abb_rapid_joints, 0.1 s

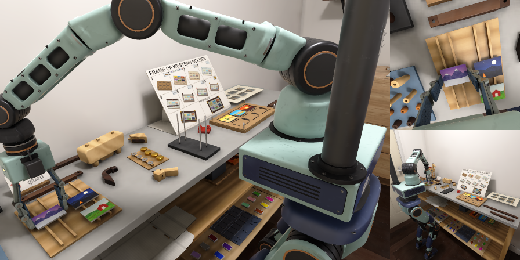R joints -45 65 0 60 1 56 43, 493 454 34, 0 0 -100, 2 -100 0, 71. Torso joints 384. Base. Camera -164 573 477, 62 -66 -41, -75 -66 -6
MoveAbsJ [-44.6,64.7,-0.5,59.6,0.6,55.9,42.7], vmax, fine, tool0;
g_MoveTo 70.9;
Set_torso [384.0];
Set_base [0.0,0.0,0.0];

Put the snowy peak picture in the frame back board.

MoveAbsJ [-44.6,64.3,-0.5,59.7,0.6,56.1,42.7], vmax, fine, tool0;
g_MoveTo 63.2;
